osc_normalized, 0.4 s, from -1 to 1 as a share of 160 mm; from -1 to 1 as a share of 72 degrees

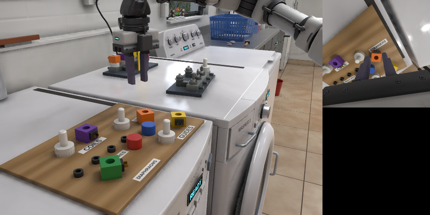R 729 98 118, -1 -1 -100, -36 -93 1, 30. Base. Camera 342 712 317, 43 -83 -36, -89 -46 0

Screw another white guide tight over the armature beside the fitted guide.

[0.011, 0.401, -0.134, 0.002, 0.001, 0.214, 0.46, 0.000, 0.000, 0.000]
